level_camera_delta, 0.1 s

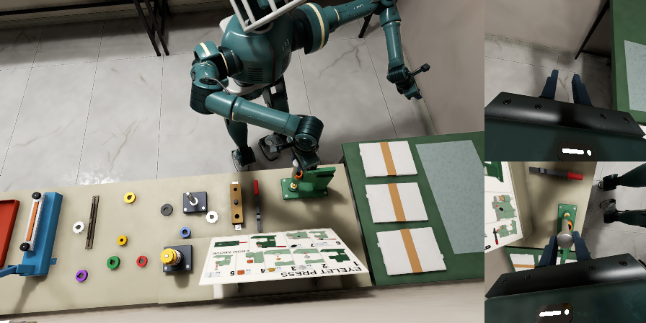R 140 839 352, -1 100 0, -39 0 92, 30. L 746 1075 782, 73 68 3, 4 0 -100, 28. Base. Camera 1159, -4 92 39, 100 5 0

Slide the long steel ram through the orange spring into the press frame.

R518500510499511499494 L500500500 B500500500
